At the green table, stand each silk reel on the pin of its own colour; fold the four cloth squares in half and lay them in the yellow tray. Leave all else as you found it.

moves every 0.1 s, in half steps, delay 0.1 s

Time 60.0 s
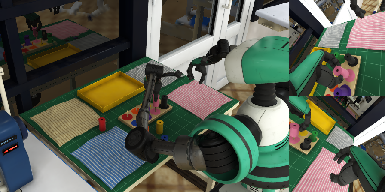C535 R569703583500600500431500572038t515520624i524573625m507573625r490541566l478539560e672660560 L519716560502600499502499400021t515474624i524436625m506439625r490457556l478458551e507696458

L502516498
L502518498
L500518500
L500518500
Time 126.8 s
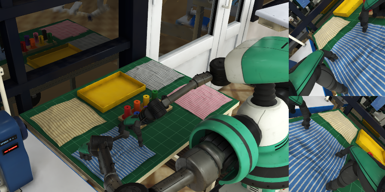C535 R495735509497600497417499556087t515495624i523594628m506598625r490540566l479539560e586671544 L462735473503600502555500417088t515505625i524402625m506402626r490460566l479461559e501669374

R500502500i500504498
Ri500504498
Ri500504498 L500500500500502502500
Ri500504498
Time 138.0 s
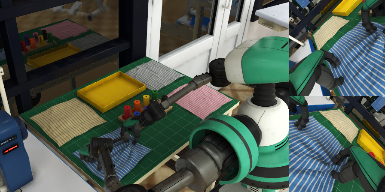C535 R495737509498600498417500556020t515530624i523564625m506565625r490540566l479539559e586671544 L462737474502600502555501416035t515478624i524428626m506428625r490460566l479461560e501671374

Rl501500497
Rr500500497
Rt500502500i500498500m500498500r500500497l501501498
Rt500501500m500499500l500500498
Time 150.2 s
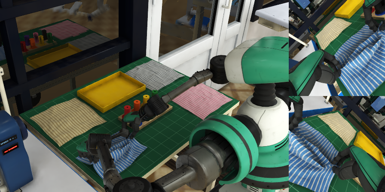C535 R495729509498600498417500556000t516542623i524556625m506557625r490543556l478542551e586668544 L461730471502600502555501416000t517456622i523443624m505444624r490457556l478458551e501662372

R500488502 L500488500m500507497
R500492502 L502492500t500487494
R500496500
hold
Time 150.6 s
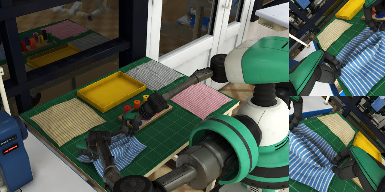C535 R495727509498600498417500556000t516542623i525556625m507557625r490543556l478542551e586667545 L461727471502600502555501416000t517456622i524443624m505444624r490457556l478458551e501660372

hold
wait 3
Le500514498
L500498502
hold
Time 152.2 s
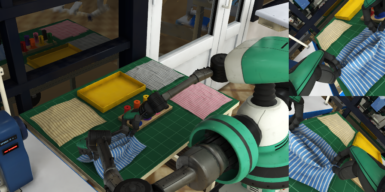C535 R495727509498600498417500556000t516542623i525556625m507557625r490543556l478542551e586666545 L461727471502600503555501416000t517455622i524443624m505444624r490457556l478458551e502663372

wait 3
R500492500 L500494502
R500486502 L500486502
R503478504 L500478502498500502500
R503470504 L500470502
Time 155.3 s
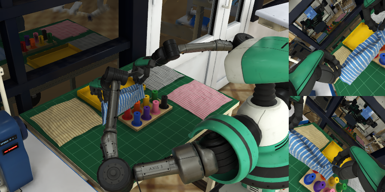C535 R503684546488599508418486556000t516542623i525556625m507557625r490543556l478542551e609649559 L469685509492599511553514417000t517455622i524443624m505444624r490457556l478458551e488678407

R514500553503500504500 L514498553
R514498553503500506500 L514498553503502504500
R514498553505500505500 L512500553505502505500e498500543
R512498551505502503500 L512498551505500505500
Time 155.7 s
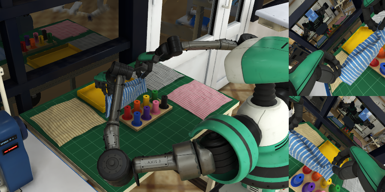C535 R505684556485598509419482555000t516542623i525556625m507557625r490543556l478542551e614651562 L471684519490599513552517416000t517455622i524443624m505444624r490457556l478458551e487680416

R512498551505502503500 L512498551505500503500
R514498553505500503500 L514498553505500503500
R514500553503500504500 L514500553505500503500
R514498551503500504500 L512498551505500505500
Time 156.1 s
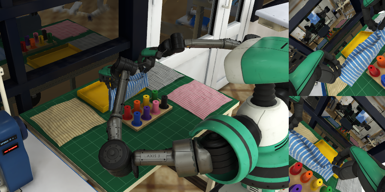C535 R508683568483598513419479555000t516542623i525556625m507557625r490543556l478542551e619652564 L473684531487598516552520417000t517455622i524443624m505444624r490457556l478458551e488680425

R511498549503500504500 L511500549
R511498547505500503500 L511498545503500504500
R510498541503500504500 L510498539503500504500
R509498531503500504500 L509498531505500503500
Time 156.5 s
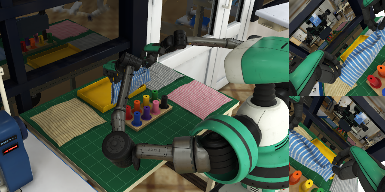C535 R510683579480597515420475555000t516542623i525556625m507557625r490543556l478542551e624654565 L475684542484597518551524417000t517455622i524443624m505444624r490457556l478458551e490680437

R507498521 L505500521
R504500514 L504500514
R501500508 L501500506
L500500502
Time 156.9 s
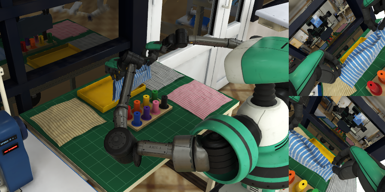C535 R511683583479597515420474555000t516542623i525556625m507558625r490543556l478542551e626654566 L476684546483597520551525418000t517455622i524443624m505444624r490457556l478458551e490680439

hold
hold
hold
hold
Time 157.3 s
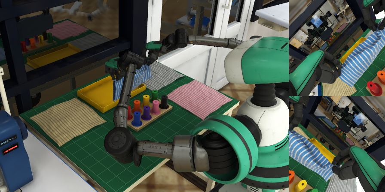C535 R511683583479597516420474555000t516542623i525556625m507558625r490543556l478542551e626654566 L476684546483597520551526418000t517455622i524443624m505444624r490457556l478458551e491680440

hold
hold
hold
hold
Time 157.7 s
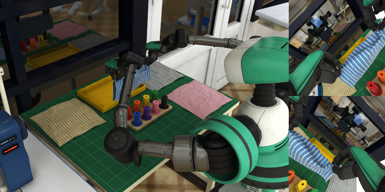C535 R511683583479597516420474555000t516542623i525556625m507558625r490543556l478542551e626654566 L476684546483597520551526418000t517455622i524443624m505444624r490457556l478458551e491680439

hold
hold
B504499500
B510499500
B517498500
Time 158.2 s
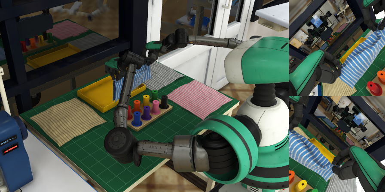C535 R511683583479596516420474555000t516542623i525556625m507558625r490543556l478542551e624654567 L476684546483597520551526418000t517455622i524443624m505444624r490457556l478458551e489680441

B523496500
B528495500
B531495500
B533495500
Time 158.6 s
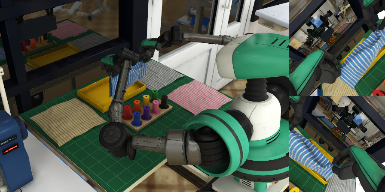C535 R505683593479597516420474555000t516542623i525556625m507558625r490543556l478542551e618655577 L470684555483597520551526418000t517455622i524443624m505444624r490457556l478458551e483680450

R500498498 B533495500
B532496500
B529496500
B525496500
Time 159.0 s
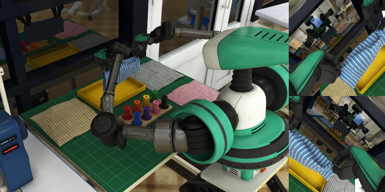C535 R497683603479597515420474555000t516542623i525556625m507558625r490543556l478542551e612654585 L462684566483597519551525418000t517455622i524443624m505444624r490457556l478458551e477680459

B519497500
B512498500
B506499500
hold
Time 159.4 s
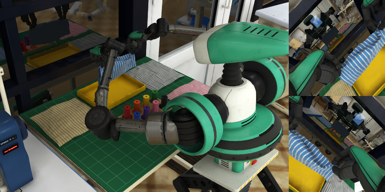C535 R492684610479597515420474555000t516542623i525556625m507558625r490543556l478542551e607654593 L457685573483597519551525418000t517455622i524443624m505444624r490457556l478458551e472680466

hold
hold
hold
hold
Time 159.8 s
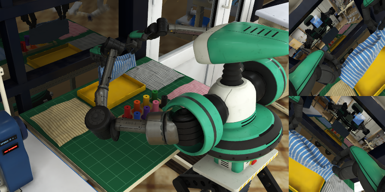C535 R492683610479597516420474555000t516542623i525556625m507558625r490543556l478542551e606654593 L457684573483597520551526418000t517455622i524443624m505444624r490457556l478458551e472680467

hold
hold
hold
hold
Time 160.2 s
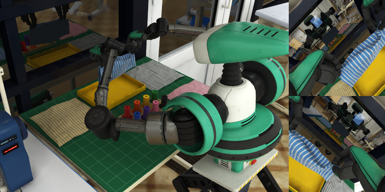C535 R492683610479597516420474555000t516542623i525556625m507558625r490543556l478542551e606654593 L457684573483597520551526418000t517455622i524443624m505444624r490457556l478458551e471680467

hold
hold
hold
hold
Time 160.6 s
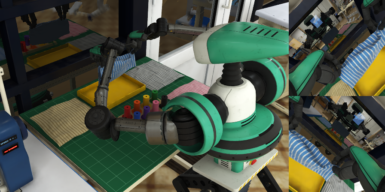C535 R492683610479597516420474555000t516542623i525556625m507558625r490543556l478542551e606654593 L457684573483597520551526418000t517455622i524443624m505444624r490457556l478458551e471680467

hold
hold
hold
hold
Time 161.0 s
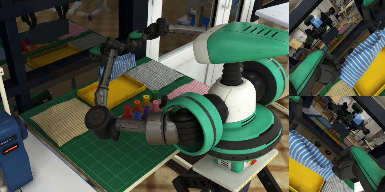C535 R492683610479597516420474555000t516542623i525556625m507558625r490543556l478542551e606654593 L457684573483597520551526418000t517455622i524443624m505444624r490457556l478458551e471680467

hold
hold
hold
hold
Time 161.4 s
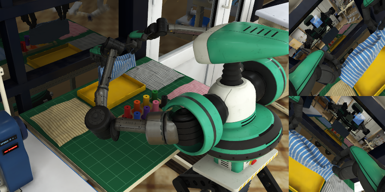C535 R492683610479597516420474555000t516542623i525556625m507558625r490543556l478542551e606654593 L457684573483597520551526418000t517455622i524443624m505444624r490457556l478458551e471680467

hold
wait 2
R496502503 L498502502
R493504507502500502500 L493504507502500502500
R490510512505500503500 L488510512505500503500
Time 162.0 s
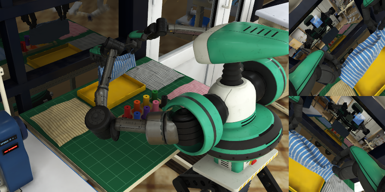C535 R492683611479597516420474555000t516542623i525556625m507558625r490543556l478542551e606655593 L457685574483597520551526418000t517455622i524443624m505444624r490457556l478458551e472680467

R484514515505500505500 L484514516505500505500
R479518519507500507500 L479518521505500507500
R475522524507500509500 L475520524507502509500
R474524528508502511500 L472522526510502511500
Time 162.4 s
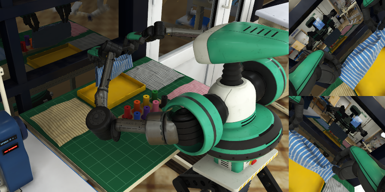C535 R487687615475595520422468553000t516542623i525556625m507558625r490543556l478542551e604656593 L453688578479595523549531419000t517455622i524443624m505444624r490457556l478458551e472682468

R474524526510502511500 L472522528509500509500
R474524526509500509500 L472524528509500509500
R472526528509500509500 L472524528510500511500
R472524528510502511500 L472524526510500511500
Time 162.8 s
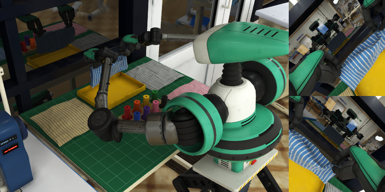C535 R481692621469592526424460552000t516542623i525556625m507558625r490543556l478542551e601660592 L446693584472592529546539420000t517455622i524443624m505444624r490457556l478458551e474684469

R474526526508502511500 L472524526509500509500
R475528524507500507500 L475528524507500507500
R479534521505500505500 L479532521505500505500
R482538517 L483536519
